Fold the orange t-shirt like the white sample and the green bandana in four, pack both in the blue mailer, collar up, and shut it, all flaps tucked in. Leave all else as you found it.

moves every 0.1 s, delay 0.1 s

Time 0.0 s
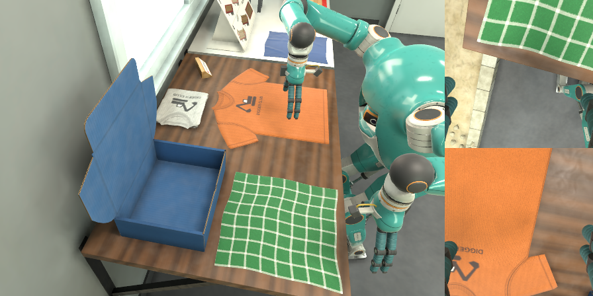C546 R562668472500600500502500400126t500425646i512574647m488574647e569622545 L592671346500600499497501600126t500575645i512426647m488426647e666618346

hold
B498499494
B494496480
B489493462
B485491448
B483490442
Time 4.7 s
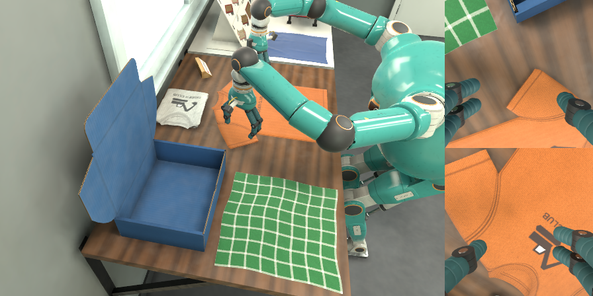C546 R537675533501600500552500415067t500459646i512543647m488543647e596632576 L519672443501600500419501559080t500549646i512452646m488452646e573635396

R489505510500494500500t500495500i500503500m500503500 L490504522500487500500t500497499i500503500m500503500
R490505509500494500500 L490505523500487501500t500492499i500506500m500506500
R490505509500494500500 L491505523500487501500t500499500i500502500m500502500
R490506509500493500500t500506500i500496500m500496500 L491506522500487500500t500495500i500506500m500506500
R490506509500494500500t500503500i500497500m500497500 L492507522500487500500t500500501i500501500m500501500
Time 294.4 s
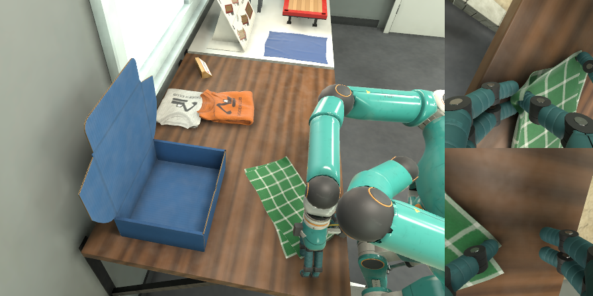C546 R559697344500598479499479402043t500470645i512530647m488529647e581634427 L584698368450585484419448473000t500507644i512491645m488493646e566618328

L504500501
L504500502
L504500502
Rt500498501 L503500501
Rt500497501 L503500501
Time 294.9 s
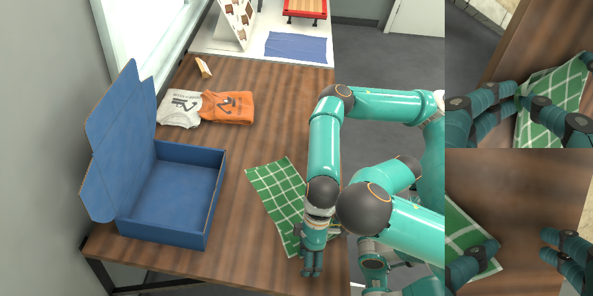C546 R559697344500598479499479402043t500470646i512530647m488529647e581634427 L586698369450585484419448473000t500509645i512491646m488492647e567618331

L504500501
L503500501
L502500501
hold
Rt500497500
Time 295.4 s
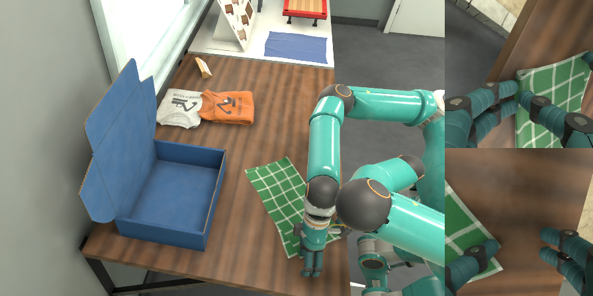C546 R559697344500598479499479402043t500469646i512530647m488529647e581634427 L588698369450585484419448473000t500508645i512491646m488492647e567618333

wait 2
R499503499 L501499500t500493496i500506498m500506497
R497503499 L502497500t500488493i500510496m500510495
R495503498t500498501 L503495501t500493496i500507498m500506497
R493503498 L503494501t500504501i500497501m500497501
R493503498 L502493501t500511503i500492502m500491502
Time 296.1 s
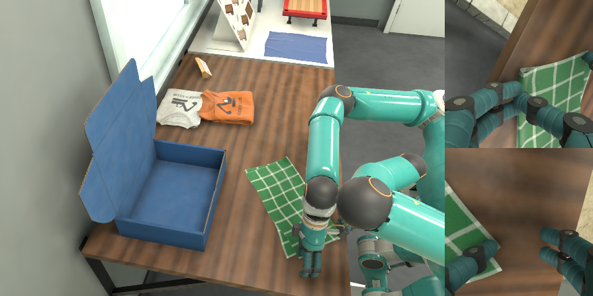C546 R558697344500598479499479402044t500469645i512530647m488529647e581635426 L589697370450585484419448473000t500503642i512495644m488496645e567617333

R494503498 L501493501t500510503i500492502
R495503498 L500493500t500510502i500492501m500491501
R496503499 L500493500
R496503499 L500492500t500505500i500495500m500495500
R496503498 L500492500t500504500i500496500m500496500e505492499
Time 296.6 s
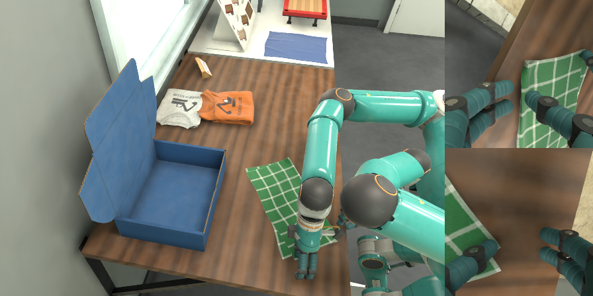C546 R555697343500598479499479402043t500469645i512530647m488529647e581636424 L590692370450585484419448473014t500516645i512485646m488485646e568614332

R496503498 L500493500t500504500i500495500m500496500
R497503499 L500493500t500504500i500495500m500496500
R497503499 L500493500t500504500i500496500m500496500
L500493500t500504500i500496500m500496500
R498503500 L500494500
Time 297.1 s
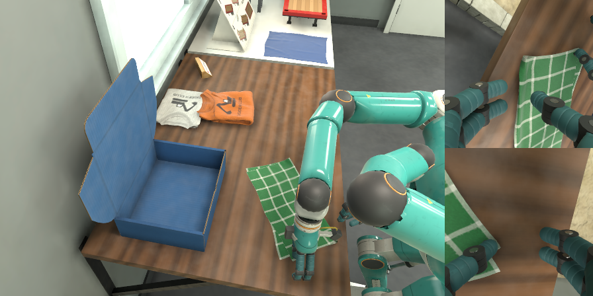C546 R553697342500598479499479402043t500469645i512530647m488529647e582636423 L590689370450585484419448473025t500522645i512480646m488480646e570611331

Rt500499501 L499496500
hold
hold
Rt500498501
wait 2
R500501499
R500499499
R500496500499501499500
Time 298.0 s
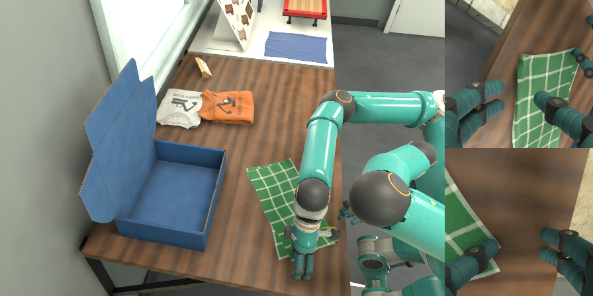C546 R553697342500598479499479402043t500469646i512530647m488529647e582636423 L590687370450585484419448473030t500524645i512477646m488477646e570610330

R500494500500503499500
R499496500500507500500t500501500
R499498500501511499500t500502499i500499500
R498499501502514499500e502493497
R498500501502515499500t500502499m500499500
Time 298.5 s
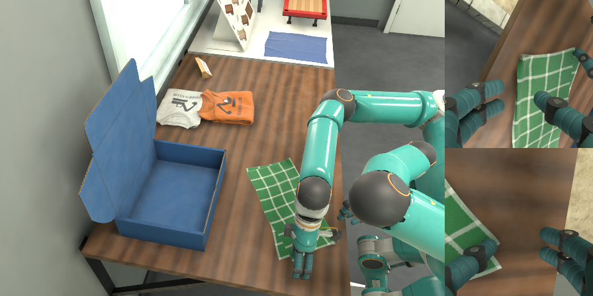C546 R553695342499598480489480403044t500468646i512530647m488529647e582635423 L590687370450585484419448473030t500524645i512477646m488477646e570610330

R497500502501516499500
R497500502501516498500t500501500i500499500
R496500502502516498500
R496500502502516499500m500499500
R496500502502516499500t500501500i500499500e502494495
